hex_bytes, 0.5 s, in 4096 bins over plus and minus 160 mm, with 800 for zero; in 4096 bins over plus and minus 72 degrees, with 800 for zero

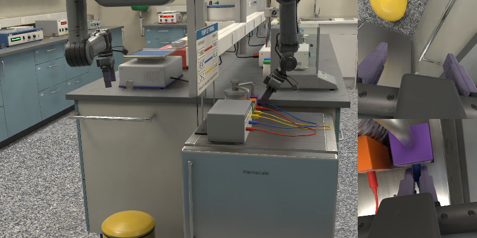R 359 506 2074, -49 86 12, 25 1 97, 12. L -330 408 2164, 8 99 7, 6 -7 100, 94. Base. Camera 562, -1 27 96, 100 3 0

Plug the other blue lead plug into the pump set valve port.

8168027F87F980E7FCB2F800800800800800800000800800800
